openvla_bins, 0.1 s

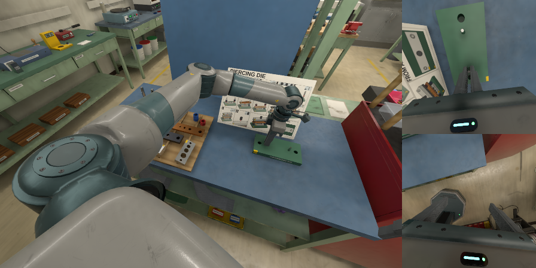R 468 257 316, 0 66 75, 74 50 -44, 128. L 328 40 761, 0 67 75, -34 70 -63, 9. Base. Head 42 48. Camera 641, 0 -66 -75

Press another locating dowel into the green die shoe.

128 128 128 128 128 128 255 128 128 128 129 128 128 97 128 128 128 128 128
